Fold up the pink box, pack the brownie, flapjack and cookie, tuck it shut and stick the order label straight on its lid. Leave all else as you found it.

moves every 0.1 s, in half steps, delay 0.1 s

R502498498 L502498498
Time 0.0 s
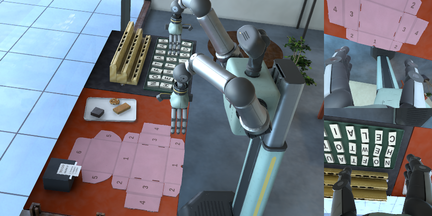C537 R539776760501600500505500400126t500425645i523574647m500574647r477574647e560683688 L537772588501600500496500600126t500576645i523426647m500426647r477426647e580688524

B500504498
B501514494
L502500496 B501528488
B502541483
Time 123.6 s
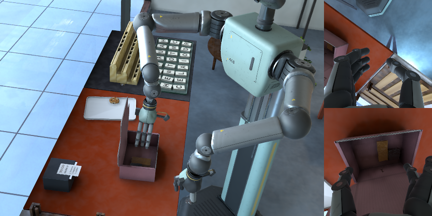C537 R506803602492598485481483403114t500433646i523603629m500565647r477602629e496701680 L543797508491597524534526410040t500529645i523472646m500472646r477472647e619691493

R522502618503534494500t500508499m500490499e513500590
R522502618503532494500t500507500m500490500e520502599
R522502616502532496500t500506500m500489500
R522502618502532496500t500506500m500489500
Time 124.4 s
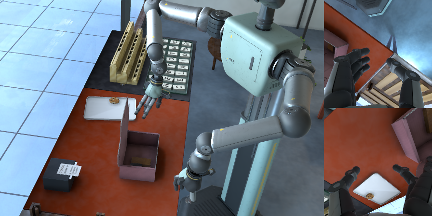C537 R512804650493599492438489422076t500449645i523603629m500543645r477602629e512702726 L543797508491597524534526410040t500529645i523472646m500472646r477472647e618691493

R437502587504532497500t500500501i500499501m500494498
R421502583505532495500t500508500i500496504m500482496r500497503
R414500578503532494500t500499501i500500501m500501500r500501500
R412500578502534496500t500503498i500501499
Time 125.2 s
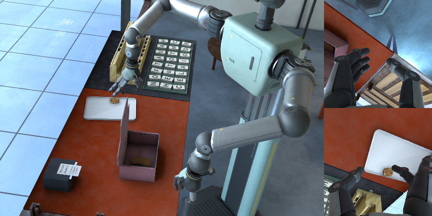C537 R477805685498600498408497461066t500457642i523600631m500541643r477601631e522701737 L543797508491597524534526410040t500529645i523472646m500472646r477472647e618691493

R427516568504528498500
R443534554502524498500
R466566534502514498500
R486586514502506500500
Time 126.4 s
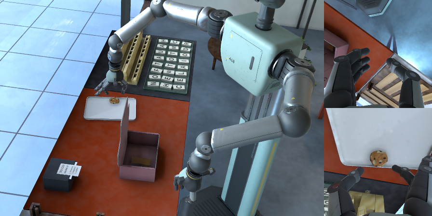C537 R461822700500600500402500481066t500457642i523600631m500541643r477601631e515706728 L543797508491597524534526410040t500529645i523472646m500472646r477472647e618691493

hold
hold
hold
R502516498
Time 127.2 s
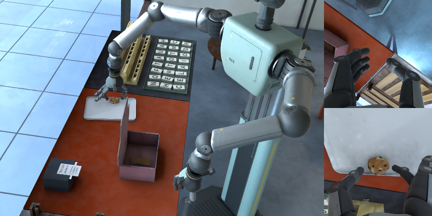C537 R461833698501600500402501481066t500457642i523600631m500541643r477601631e512710724 L543797508491597524534526410040t500529645i523472646m500472646r477472647e618691493

R504506500
hold
hold
hold
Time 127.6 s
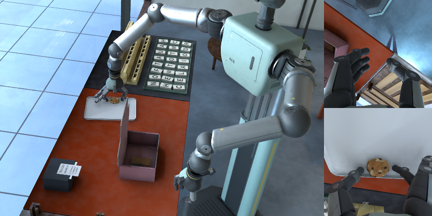C537 R461833698500600500402500481066t500457642i523600631m500541643r477601631e512711723 L544797508491597524534526410040t500529645i523472646m500472646r477472647e618691493

R502504500
R504506502t500502497i500502498m500499498r500502498
R504510502t500505493m500495493
R504512502
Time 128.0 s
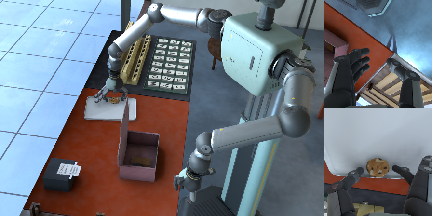C537 R461833698501600500402501481063t500458639i523600632m500539640r477601631e512711723 L543797508491597524534526410040t500529645i523472646m500472646r477472647e618691493

R502512500t500505495m500495494r500502498
R500510500t500503497m500496494
R502510500m500496495
R502508500t500501498m500496497
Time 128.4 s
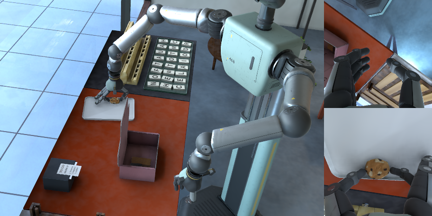C537 R461835698501600500402501481051t500464632i523600632m500533632r477600631e511712722 L543797508491597524534526410040t500529645i523472646m500472646r477472647e618691493

R502506500t500501501m500499500
Rt500500505i500502498m500497500r500501499
Rt500501506i500499501m500495500r500499501
Rt500502504i500498502m500493497r500497502
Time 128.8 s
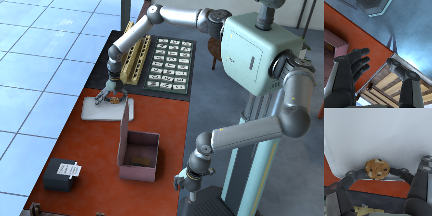C537 R461835698501600500402501481049t500464633i523599633m500531632r477599632e511712722 L544797508491597524534526410040t500529645i523472646m500472646r477472647e618691493

Rt500503500i500498502r500497502
Rt500504498i500498502m500493497r500497502
R502506502t500505497i500497502m500494499r500494504
Ri500497502r500493505
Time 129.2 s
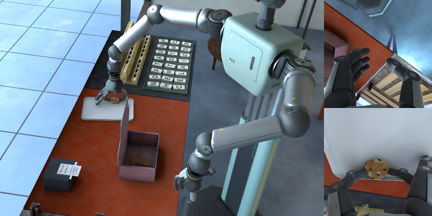C537 R461835698501600500402501481047t500465632i523597634m500530630r477596635e511712722 L543797508491597524534526410040t500529645i523472646m500472646r477472647e618691493

hold
Ri500495503r500493504
hold
Ri500495503m500494499r500495503
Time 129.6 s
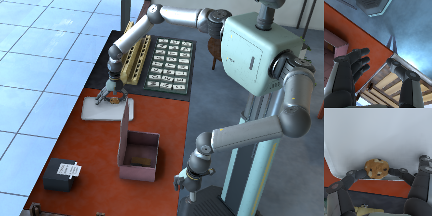C537 R460835698499600500402499481047t500465631i523593636m500530631r477592637e512712723 L543797508491597524534526410040t500529645i523472646m500472646r477472647e618691493

Ri500495504
R506504503
hold
Ri500498501
Ri500499500
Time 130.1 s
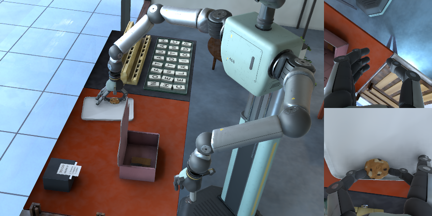C537 R460835698499600500402499481047t500465631i523593637m500530631r477592637e512712723 L543797508491597524534526410040t500529645i523472646m500472646r477472647e618691493

hold
Ri500496503
hold
hold
R506506503i500497502
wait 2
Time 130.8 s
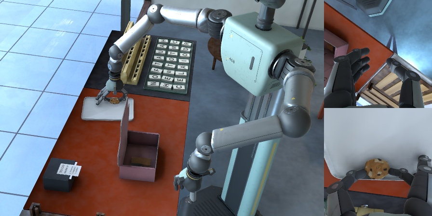C537 R461835698499600500402499481047t500465631i523593637m500530631r477592637e512712723 L543797508491597524534526410040t500529645i523472646m500472646r477472647e618691493

R506502503
R506496503
R504492502
R504488502
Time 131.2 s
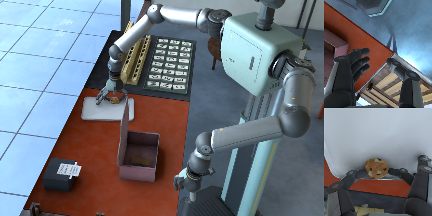C537 R461835698500600500402499481046t500466631i523592638m500530631r477590638e512712723 L543797508491597524534526410040t500529645i523472646m500472646r477472647e618691493

R504480500i500497502
R504474498t500505499i500496502m500493498r500496502
R504480498t500506498i500496503m500492498r500495503
R502490500i500494503m500491498r500495503
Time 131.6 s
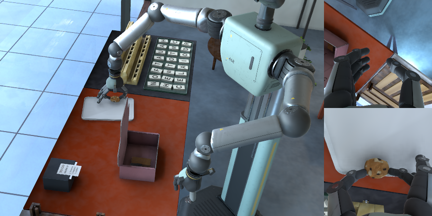C537 R461831698500600500402500481046t500466631i523588640m500530631r477586640e513710725 L543797508491597524534526410040t500529645i523472646m500472646r477472647e618691493

R502496500i500494503r500495503
Ri500496502m500491497r500494503
R502496498i500495502
R502484500
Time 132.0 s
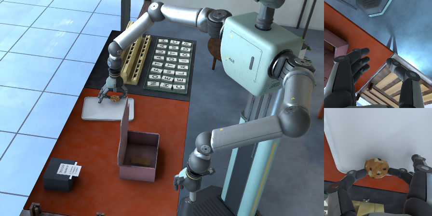C537 R461831698500600500402500481046t500466631i523582643m500529631r477580644e513710725 L543797508491597524534526410040t500529645i523472646m500472646r477472647e618691493

R504468500
R504438498
R504414498
R509408495
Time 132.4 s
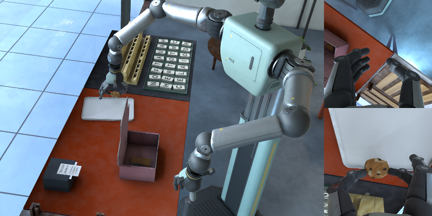C537 R461818698500600500402500481046t500466631i523579644m500529631r477579644e516705730 L543797508491597524534526410040t500529645i523472646m500472646r477472647e618691493

R518420488498498500500
R534442472498494500500
R554468456498490500500i500499501r500499501
R568488442496488502500
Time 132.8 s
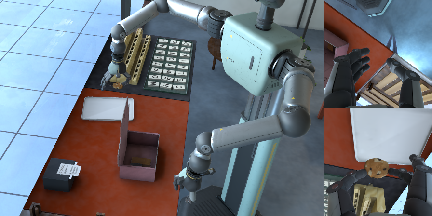C537 R468806693500600499403499477046t500466631i523579644m500529631r477579645e520702736 L543797508491597524534526410040t500529645i523472646m500472646r477472647e618691493

R574496436496488502500
R576500437496486502500
R576500437496486502500e498496502
R576500435496486502500
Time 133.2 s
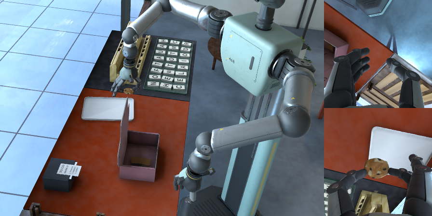C537 R484806680498600496405497468046t500466631i523578645m500529631r477578645e523702738 L543797508491597524534526410040t500529645i523472646m500472646r477472647e618691493

R574498435494486501500
R578500437494488499500
R574500438496488502500
R574500436496486502500
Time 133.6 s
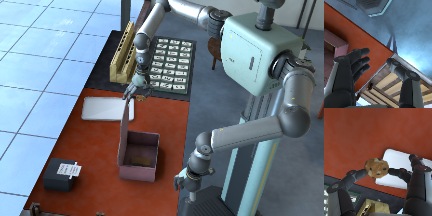C537 R500806666498600492409495459046t500466631i523578645m500529631r477578645e521703736 L543797508491597524534526410040t500529645i523472646m500472646r477472647e618691493

R572500434494486501500
R559500429494486501500e461504455
R539500424496488502500
R515498413496488502500
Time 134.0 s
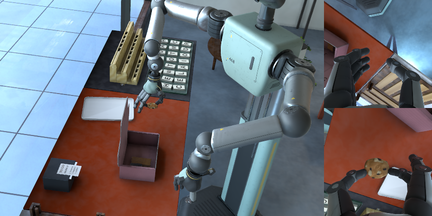C537 R512806651497599488414492450046t500466631i523578645m500529631r477578645e513704726 L543797508491597524534526410040t500529645i523472646m500472646r477472647e618691493

R499500405496486502500
R491500404496486502500
R490498404494486501500e460506413
R489498406494488501500e466502415
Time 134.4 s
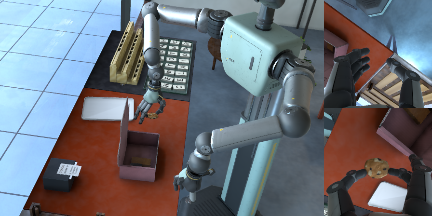C537 R511807630498599485419490442046t500466631i523578645m500529631r477578645e503706708 L543797508491597524534526410040t500529645i523472646m500472646r477472647e618691493

R490498404494488501500e470502412
R490500404496486503500
R489500406496486503500
R488498404494488503500
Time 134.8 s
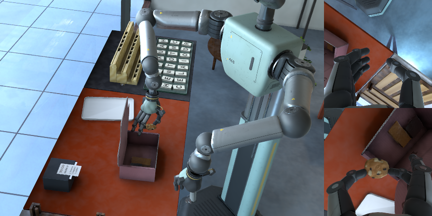C537 R509807608498598482426487434046t500466631i523578645m500529631r477578645e498707689 L543797508491597524534526410040t500529645i523472646m500472646r477472647e618691493

R491498412496488502500
R495498445
R500498484498498502500
hold
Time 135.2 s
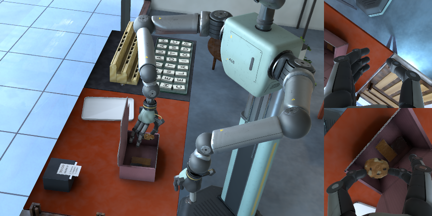C537 R508807595499598480430485431046t500466631i523578645m500529631r477578645e497708678 L543797508491597524534526410040t500529645i523472646m500472646r477472647e619691493

hold
hold
hold
R500500502
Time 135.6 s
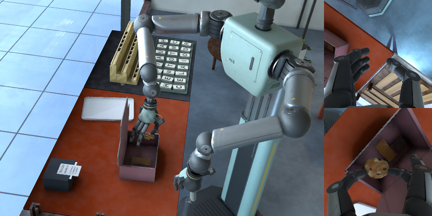C537 R508807596498598479430484431046t500466631i523578645m500529631r477578645e497708679 L543797508491597524534526410040t500529645i523472646m500472646r477472647e618691493

R499500506
hold
hold
hold
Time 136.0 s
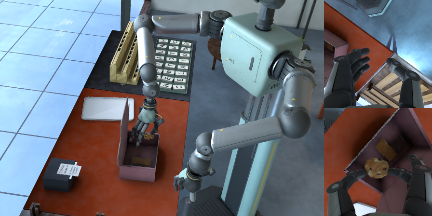C537 R507807597498598479430484431046t500466631i523578645m500529631r477578645e497708680 L543797508491597524534526410040t500529645i523472646m500472646r477472647e619691493

hold
R500544500e502518484
R500590500
R500608502
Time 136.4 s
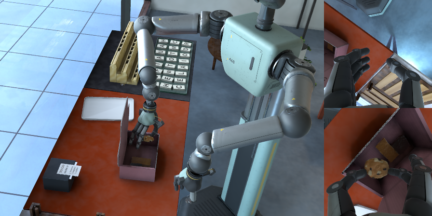C537 R507816596499598479430484431046t500466631i523578645m500529631r477578645e497712677 L544797508491597524534526410040t500529645i523472646m500472646r477472647e618691493

R498600504500500500500
R500570504
R502542502t500505498m500494498
Rt500502499m500498499
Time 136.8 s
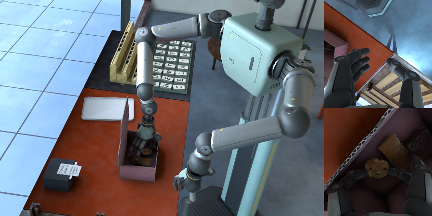C537 R507832596499598479430484431046t500466631i523580644m500529631r477578645e499722675 L543797508491597524534526410040t500529645i523472646m500472646r477472647e618691493

R502500504t500500501m500501500e499496492
R502494504502496500500t500499501
R502490502502492502500t500498502m500501500
Rt500498503
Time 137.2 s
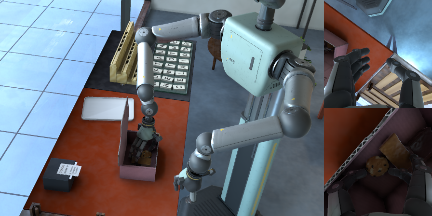C537 R507832596498598479432484428048t500464632i523579645m500531631r477578645e499721674 L543797508491597524534526410040t500529645i523472646m500472646r477472647e618691493

Rt500495505m500503501
Rt500493509i500508496m500508509r500508496
Rt500491511i500514492m500507511r500514492
Rt500491508i500515491m500507511r500517489
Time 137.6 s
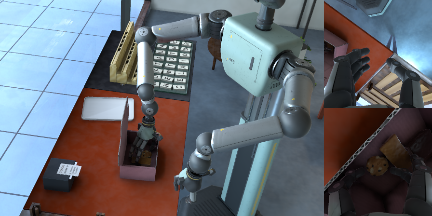C537 R507831596498598480432484428061t500459640i523585642m500538639r477585642e499720674 L544797508491597524534526410040t500529645i523472646m500472646r477472647e618691493

Ri500513491m500507508r500513491
Rt500493502i500511492r500511492
Rt500494499i500508493m500505503r500508494
Rt500494498m500505502
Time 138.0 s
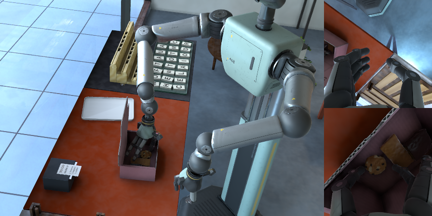C537 R507830596498598479432483428068t500457644i523600631m500543646r477602630e499720674 L544797508491597524534526410040t500529645i523472646m500472646r477472647e618691493

Rt500495498
R503512504500500498500
R502506502500498498500t500503497i500504496m500498497
R502494496502490500500t500506494m500494492
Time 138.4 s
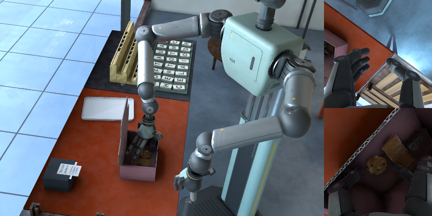C537 R507830596498598478433482428069t500456642i523598633m500543645r477602629e499720675 L544797508491597524534526410040t500529645i523472646m500472646r477472647e618691493

R501476490504482502500t500507493m500494494
R500454482502474504500t500505494m500495494
R502438484502474504500t500503495m500496493
R505426491502484502500m500496494e493456493
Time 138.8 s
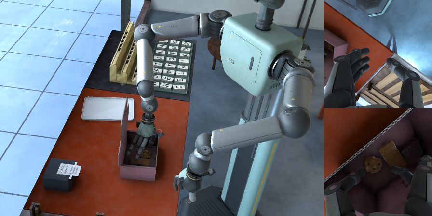C537 R507822593498598479446482418055t500463635i523598633m500536637r477602629e498715673 L543797508491597524534526410040t500529645i523472646m500472646r477472647e618691493

R506420497t500501498e492450499
R506418499500498500500m500500499
R504432500500498500500t500500504i500504497m500496499r500499501
R502462500t500499501i500505496m500500499r500500499
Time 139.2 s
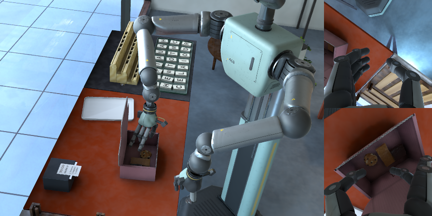C537 R507806592498598479449481416051t500464633i523598633m500533634r477602630e496705675 L543797508491597524534526410040t500529645i523472646m500472646r477472647e618691493

Rm500501500
R502500502t500501497
Rr500502498
Rt500499500m500501501
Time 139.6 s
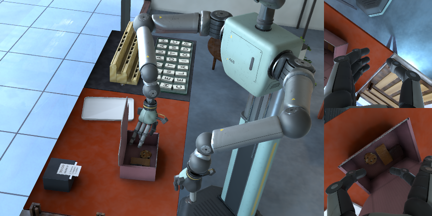C537 R508804592499598479449482416052t500464632i523601630m500534634r477599633e496704675 L543797508491597524534526410040t500529645i523472646m500472646r477472647e618691493

Rt500492507i500495504m500506506r500498502
Rt500480513i500490508m500522513r500489508
Rt500467512i500482512m500533512r500480512
Rt500472507i500479511m500530506
Rt500480501
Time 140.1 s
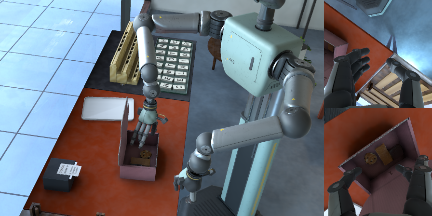C537 R508804592499598479449482416105t500439646i523586642m500562647r477584643e496704675 L543797508491597524534526410040t500529645i523472646m500472646r477472647e618691493

Rm500507499r500493503
Rt500496499i500498500r500495502
Rt500498499m500501500
R502494502500490502500t500502499i500497500m500497500r500495500 L489486511500506502500t500498500i500503500m500502500r500503500
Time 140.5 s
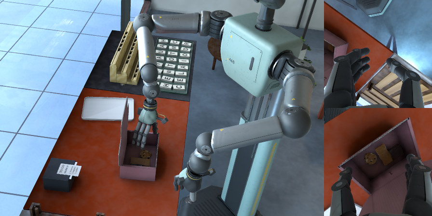C537 R508804592499598479449482416126t500426645i523574647m500574646r477575647e496704675 L543797508491597524534526410040t500529645i523472646m500472646r477472647e618691493

R502484502499464506500t500506500i500494500m500493500r500493500 L454456529498522504500t500496500i500505500m500505500r500505500
R500476502501444508500t500509500i500491500m500490500r500491500 L424430543493534505500r500505500
R500474504501438510500t500510500i500490500m500490500r500491500e499468494 L413420552493540505500t500496500i500505500m500505500r500505500
R500474502499434510500t500509500i500490500m500490500r500490500 L411418554493542507500t500496500i500505500m500505500r500505500
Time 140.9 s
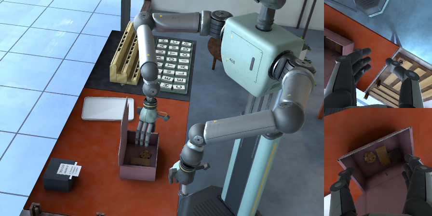C537 R508801592500598479476480405114t500433645i523565647m500565647r477566647e496700675 L532787514492597523516524404032t500526644i523476646m500477646r477477647e606684499

R502474502501434510500t500508500i500490500m500490500r500490500 L413420552493540507500t500496500
R504476502501444508500t500506500i500490500m500489500r500489500 L428432544495532505500t500496500r500502500e428458562
R502486500499470506500t500506500i500489500m500489500r500489500 L463462524498518504500t500496499i500502499m500502499r500503499
R502496500500492502500t500506500i500489500m500489500r500489500 L493488505t500501500i500501500m500500501r500501500
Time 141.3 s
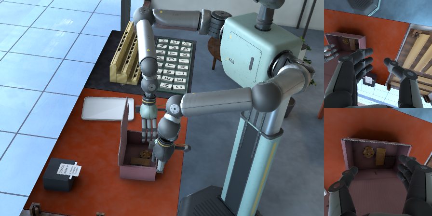C537 R507796592503598479520479404092t500442645i523553647m500552647r477553647e496695675 L515772524494597522490521403024t500522644i523480646m500481646r477481647e593676509

Rt500507500i500489500m500489500r500489500 Lt500499500m500501500r500501500
Rt500508500i500489500m500489500r500489500 Lt500493498i500504499m500504499r500504499
R502498500t500509500i500489500m500488500r500489500 Lt500486495i500507498m500507497r500507497
Rt500510500i500489500m500488500r500488500 Lt500501501i500499500m500499500r500498500
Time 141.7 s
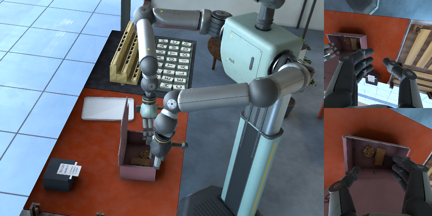C537 R508796592502598479521479404072t500449646i523540647m500539647r477540647e496695675 L515771523494597522489521403018t500518643i523483646m500483646r477484646e593676509

Rt500510500i500488500m500488500r500488500 L503498504i500497501
Rt500510500i500488500m500488500r500488500 L505498505t500507503m500496502r500495502
Rt500510500i500488500m500493500r500488500 Li500498501
Rt500510500i500494500m500494500r500494500
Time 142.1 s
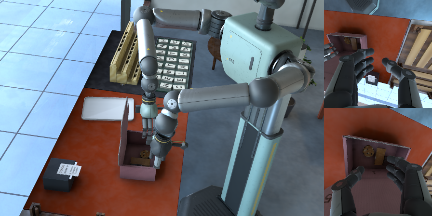C537 R507796592502598479521479404046t500460646i523526647m500524647r477525647e496695675 L515771524494597522489521403021t500520645i523482646m500481646r477481646e594676509

Rt500511499i500495499m500496499r500495499
Rt500512499
Rt500512500i500498500m500498500r500498500
Rt500503499i500497500m500498500r500498500 B501505495
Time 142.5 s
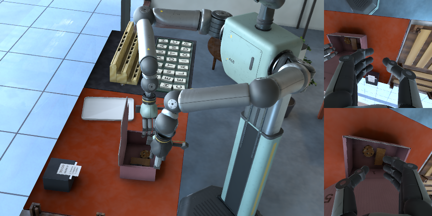C537 R508796592502598479521479404030t500472645i523520646m500520646r477519646e496695675 L515771524494597522489521403022t500520645i523481647m500481647r477481647e594676509

Rt500501500i500500501m500500501r500500501 B503515485
Rt500503500i500501500r500501500 L504498498 B505527473
Rt500502500i500500499m500499500r500499500 B508539461
Rt500506499i500497499m500497499r500497499 B511549453
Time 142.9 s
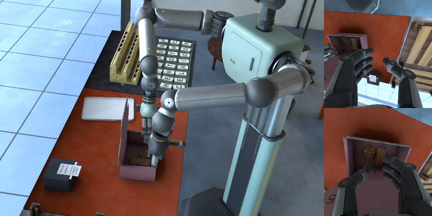C537 R508796593501598479515479403025t500476645i523519647m500520647r477519647e503695675 L511771524495598521483520404022t500520645i523481647m500481647r477481647e588676502

Rt500502500i500500501m500499500r500500499 B513556445
Ri500501500m500501500r500501500 B514560441
Ri500501500m500501500 B515562438
B514561439
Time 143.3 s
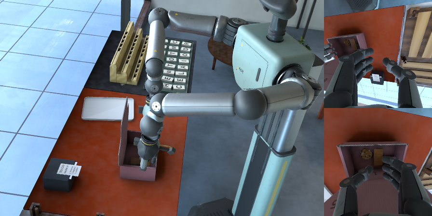C537 R510796588498598479499479402022t500479645i523519647m500519647r477518646e520695671 L502771519499597523467521408022t500520645i523481647m500481647r477481647e573676486

B514558441
Rt500501500 B512552447
B510544455
B507535464
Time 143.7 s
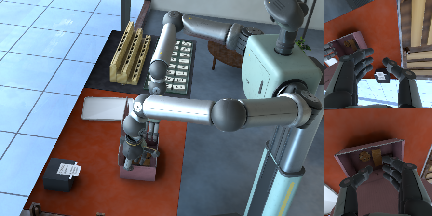C537 R511796585494598480482479404022t500479645i523519646m500519647r477519647e534695666 L492772519503597523452521415022t500520645i523481647m500481647r477481647e557676474

B505524475
B502512488
hold
hold
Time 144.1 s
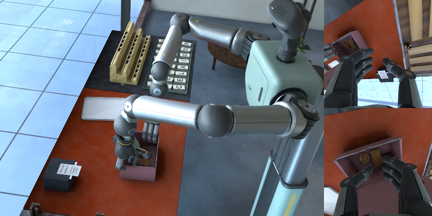C537 R511796584493598481476479405021t500480645i523519646m500519647r477519647e538695664 L488772519504597522447521418022t500520645i523481647m500481647r477481647e552675471

hold
hold
hold
hold
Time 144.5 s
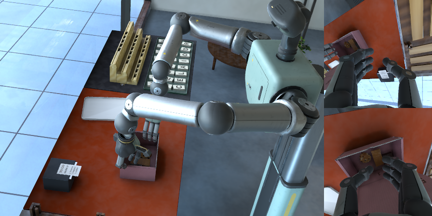C537 R512796585493598480476479405021t500480645i523519646m500519647r477519647e538695664 L488771520504597522447521418022t500520645i523481647m500481647r477481647e552676472

hold
hold
hold
R503482541502474504500 L496498520499522506500
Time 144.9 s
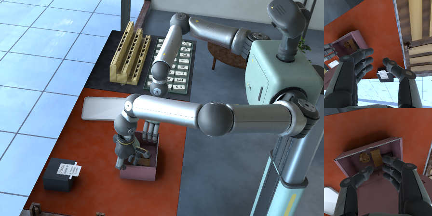C537 R512796584493598480476479405021t500480645i523519646m500519647r477519647e538695664 L488771519504597522447521418022t500520645i523481647m500481647r477481647e552676471

R502466579503448506500 L488498535497546510500
R502460597503440508500 L485496544497556512500
R502462597505440509500 L484494546497554512500
R503460593505438509500e546468552 L487496543497554512500
